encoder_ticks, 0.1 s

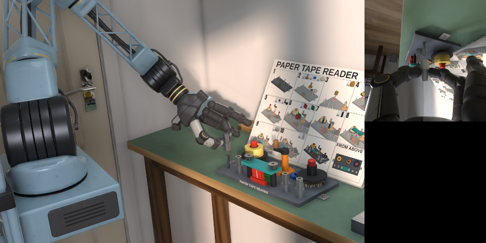R joints -77 45 -49 124 -30 30 35, 595 150 95, 40 -61 -69, 86 50 6, 13, tips 0 -21 158, 30 105 172, 0 16 160, -30 101 174. Torso joints 459. Base. Camera -125 -1006 621, 43 85 -32, 87 -48 -9
1177,2565,1493,3453,1710,2384,2446,13,0,-21,158,30,105,172,0,16,160,-30,101,174,459,0,0,2048

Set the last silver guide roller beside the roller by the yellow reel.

1182,2572,1497,3451,1711,2384,2445,0,0,-18,157,30,106,171,0,10,157,-30,101,174,459,0,0,2048
